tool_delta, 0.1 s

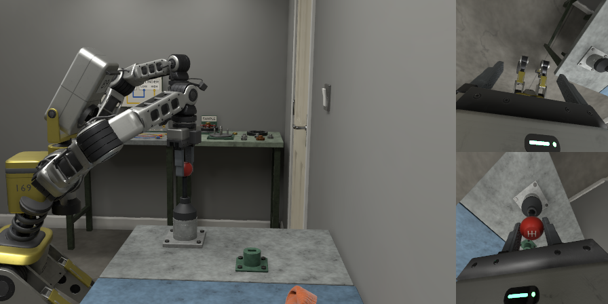R -117 288 1315, 0 100 0, 41 0 91, 42. L -165 205 1650, 0 100 0, 13 0 -99, 110. Base. Camera 1294, 0 18 98, 100 -1 0

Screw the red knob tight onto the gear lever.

R500500500500500553490 L500500500 B500500500
